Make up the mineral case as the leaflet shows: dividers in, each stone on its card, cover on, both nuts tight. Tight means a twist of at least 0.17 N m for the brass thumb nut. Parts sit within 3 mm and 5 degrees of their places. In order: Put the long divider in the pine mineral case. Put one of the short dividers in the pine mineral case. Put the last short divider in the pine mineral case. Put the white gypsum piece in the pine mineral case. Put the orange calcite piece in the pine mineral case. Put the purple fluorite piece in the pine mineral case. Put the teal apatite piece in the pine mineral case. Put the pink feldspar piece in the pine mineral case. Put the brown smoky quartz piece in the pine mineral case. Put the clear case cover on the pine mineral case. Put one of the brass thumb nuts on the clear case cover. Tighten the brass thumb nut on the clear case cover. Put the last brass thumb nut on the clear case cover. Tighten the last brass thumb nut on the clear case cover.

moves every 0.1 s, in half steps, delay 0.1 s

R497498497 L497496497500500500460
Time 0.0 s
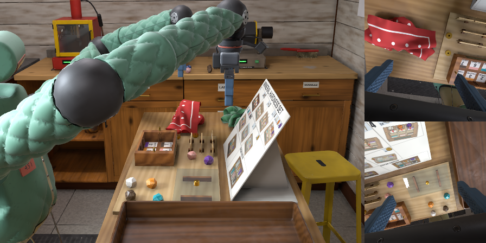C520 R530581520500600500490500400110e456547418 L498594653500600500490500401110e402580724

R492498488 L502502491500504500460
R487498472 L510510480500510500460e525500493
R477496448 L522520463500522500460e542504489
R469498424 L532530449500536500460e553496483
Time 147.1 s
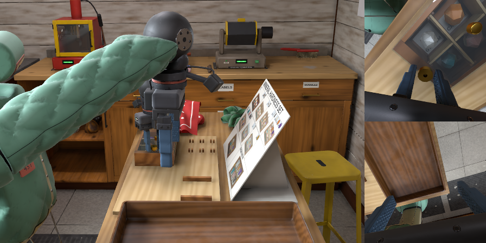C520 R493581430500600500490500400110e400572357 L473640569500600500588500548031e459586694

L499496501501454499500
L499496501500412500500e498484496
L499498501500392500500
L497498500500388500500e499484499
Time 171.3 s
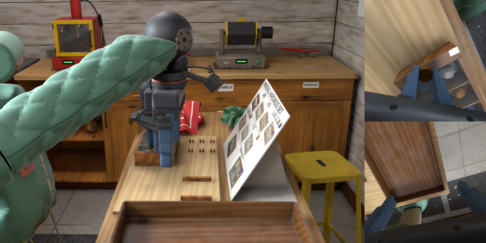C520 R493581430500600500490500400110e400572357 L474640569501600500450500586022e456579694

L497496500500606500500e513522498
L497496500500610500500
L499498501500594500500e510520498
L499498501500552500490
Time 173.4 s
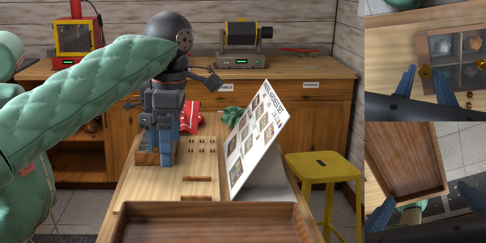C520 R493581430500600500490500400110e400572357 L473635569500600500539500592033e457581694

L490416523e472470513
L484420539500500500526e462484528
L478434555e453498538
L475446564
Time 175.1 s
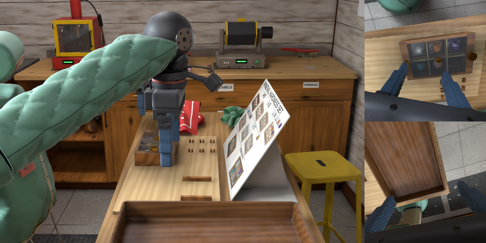C520 R493581430500600500490500400110e401572358 L467611585500600500539500592059e441578706

done
